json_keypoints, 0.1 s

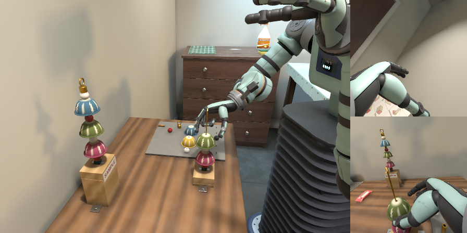R 512 55 149, 42 66 -62, 84 -55 0, 38, tips 13 5 105, 12 74 105, 6 36 60. L 546 316 475, 94 -35 1, -33 -88 -34, 81, tips 13 10 103, 18 -89 104, 3 -90 105. Base. Camera 690 601 483, -13 -88 -45, -99 16 -1
{"right": {"points": [461.3, -23.3, 224.2, 488.1, 71.1, 149.3, 536.4, 39.7, 149.1], "thumb": [12.8, 4.8, 104.5], "index": [12.4, 73.6, 105.4], "middle": [5.6, 36.3, 59.7]}, "left": {"points": [433.5, 357.9, 474.2, 529.2, 271.3, 457.7, 562.3, 359.8, 492.1], "thumb": [12.7, 10.3, 103.3], "index": [17.8, -89.0, 104.3], "middle": [3.4, -89.5, 105.3]}, "base": [0.0, 0.0, 0.000]}

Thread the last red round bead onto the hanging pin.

{"right": {"points": [450.2, -62.7, 240.7, 483.6, 27.4, 165.7, 518.9, 4.3, 165.6], "thumb": [12.7, 16.8, 104.5], "index": [12.4, 61.6, 105.4], "middle": [5.6, 36.7, 62.4]}, "left": {"points": [433.3, 357.5, 474.3, 529.1, 271.0, 457.8, 562.2, 359.5, 492.3], "thumb": [12.7, 10.2, 103.3], "middle": [3.4, -89.4, 105.3]}, "base": [-0.1, -0.1, 0.000]}
